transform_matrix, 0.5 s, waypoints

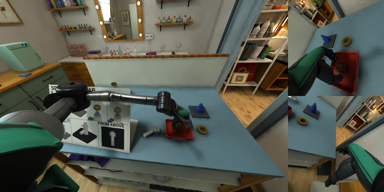R 381 -310 121, -1 -1 -100, 100 -1 -1, 96, tips 15 -12 123, 21 106 124, 4 106 125, -13 107 122, -28 104 102. L 489 37 57, 0 0 -100, -84 54 0, 47, tips 15 -16 125, 23 -78 125, 7 -78 126, -10 -41 66, -21 -40 59. Base. Head 27 32. Camera 150 41 487, 69 38 -62, 45 -89 -5
right matrix: 0.006 1.000 -0.010 0.381 1.000 -0.006 -0.006 -0.310 -0.006 -0.010 -1.000 0.121; gripper: 0.096; thumb: 0.015 -0.012 0.123; index: 0.021 0.106 0.124; middle: 0.004 0.106 0.125; ring: -0.013 0.107 0.122; little: -0.028 0.104 0.102
left matrix: -0.542 -0.840 0.004 0.489 -0.840 0.542 0.000 0.037 -0.002 -0.004 -1.000 0.057; gripper: 0.047; thumb: 0.015 -0.016 0.125; index: 0.023 -0.078 0.125; middle: 0.007 -0.078 0.126; ring: -0.010 -0.041 0.066; little: -0.021 -0.040 0.059
base: 0.000 0.000 0.000
head: 0.471 0.559

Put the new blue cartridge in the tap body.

right matrix: 0.001 1.000 -0.002 0.380 1.000 -0.001 -0.009 -0.308 -0.009 -0.002 -1.000 0.124
left matrix: -0.407 -0.913 0.007 0.505 -0.913 0.407 -0.004 0.029 0.001 -0.008 -1.000 0.156
